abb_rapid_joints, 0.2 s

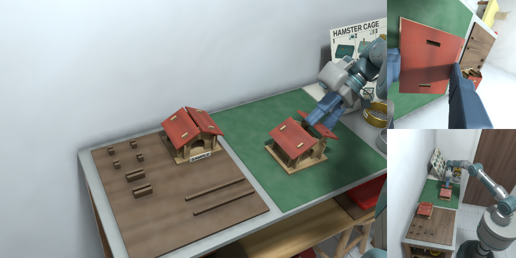R joints 29 73 45 29 97 -53, 636 -196 131, -22 67 -71, -22 67 70, 82. Torso joints 309. Base. Camera -72 282 778, 73 -13 -67, -14 -99 5
MoveAbsJ [28.7,73.1,45.2,28.9,96.6,-53.0], vmax, fine, tool0;
g_MoveTo 82.4;
Set_torso [309.1];
Set_base [0.0,0.0,0.0];

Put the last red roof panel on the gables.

MoveAbsJ [28.7,72.8,45.6,29.0,96.4,-53.0], vmax, fine, tool0;
g_MoveTo 72.8;
